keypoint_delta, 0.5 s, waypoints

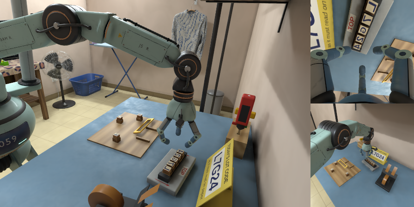R 93 356 517, -1 100 0, -77 -1 64, 59, tips 0 -38 140, 32 18 139, -33 19 138. Base. Camera 442, 2 40 92, 100 -5 0

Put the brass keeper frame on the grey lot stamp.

R468492551464498471559504516t500501499i500500500m501499501 B500500500
